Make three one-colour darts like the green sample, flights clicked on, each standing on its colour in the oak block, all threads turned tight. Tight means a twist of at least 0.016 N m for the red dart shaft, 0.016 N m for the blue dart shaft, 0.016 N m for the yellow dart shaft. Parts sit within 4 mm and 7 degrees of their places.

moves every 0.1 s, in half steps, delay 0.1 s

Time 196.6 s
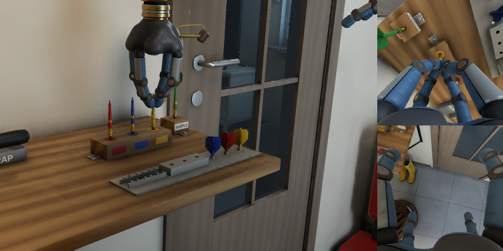C517 R609529533449577538585541533195t500390679i609500679m500609679r391500679e643500404 L481566520500600500581501442000t500509678i509500679m499490678r490500679e500475419

L500502496498600498500
L500502496500600500500
L500502496500598500500
L502502496500600500500
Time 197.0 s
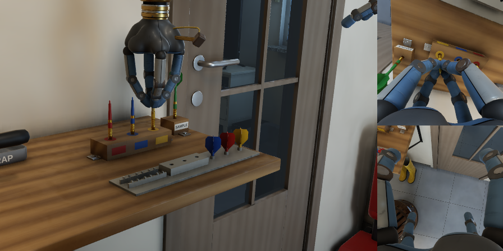C517 R609529533449577538585541533195t500390679i609500679m500609679r391500679e643499404 L480566520500600500520500402000t500509678i509500679m499490678r490500679e496473419

L500502498500602500500i471501479m501527481r529499480
L500502498500602500500e478480512
L500502496500602500500
L500502496500604500500
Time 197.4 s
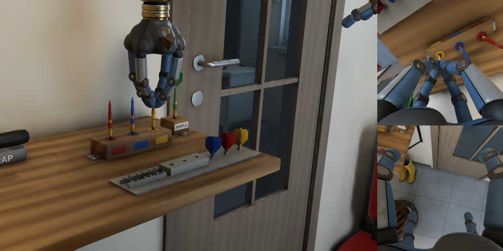C517 R609529533449577538585541533195t500390679i609500679m500609679r391500679e643499404 L481566521500600500447500415000t500509678i509500679m499490678r490500679e492471419

L500502496500604500500
L500502496498602500500
L502502496498602500500
L500502496500600500500
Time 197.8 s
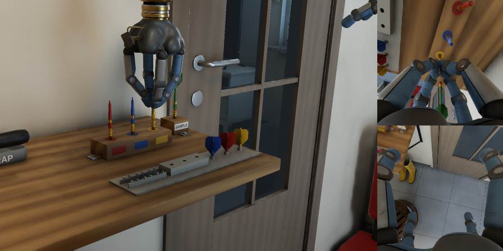C517 R609529533449577538585540533195t500390679i609500679m500609679r391500679e643499404 L480566520500600500403500477000t500509678i509500679m499490678r490500679e488468420

L500502496500598500500e480482508
L502502496500598498500
L500502496500598498500
L500502496500598500500
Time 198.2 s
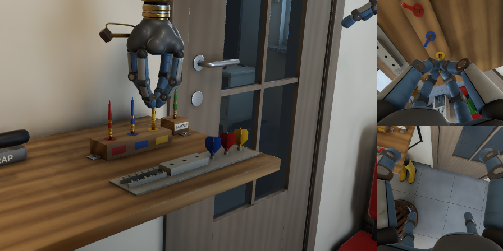C517 R609529533449577538585540533195t500390679i609500679m500609679r391500679e643500404 L481566520500600500418500557000t500509678i509500679m499490678r490500679e483465420

L500502498500574500500
L502502498500534500500
hold
hold
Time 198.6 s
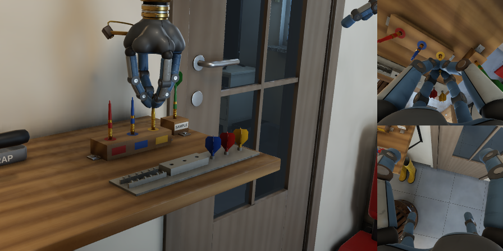C517 R609529533449577538585540533195t500390679i609500679m500609679r391500679e643500404 L480566521500600500448500586000t500509678i509500679m499490678r490500679e482463421

Li472501480m502526482r528499481
L502500496t500491495i486501492m501513492r514500492
L502498496t500501500i499500500m499500500r501500500
L500498496i501500500m500499500r499500500
L500498496t500501499i501500499m500499499r499500499
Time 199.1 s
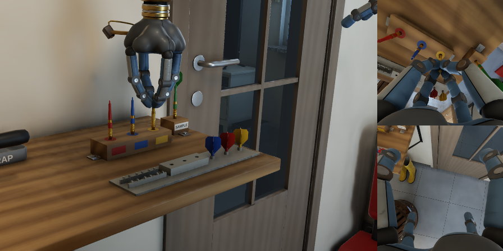C517 R609529533449577538585540533195t500390679i609500679m500609679r391500679e643500404 L480566520500600500449500586003t500511679i511500680m499489679r489500680e482464421

Lt500501499i502500499m500498499r498500499
L502498498500494500500t500503499i503500499m500497499r497500499
L502498498500458500500t500506500i507500499m500495500r495500499
L502498496500422500500t500504501i505500500r496500500
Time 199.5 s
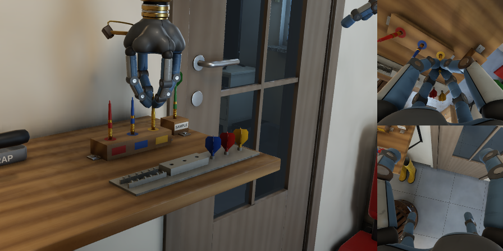C517 R609529533449577538585540533195t500390679i609500679m500609679r391500679e643500404 L480566520500600500443500582008t500514678i513500679m499486678r486500678e482464420

L502498496500406500500
L502496498500402500500m501499501e516506506
L502498498500402500500
L500498498500402502500
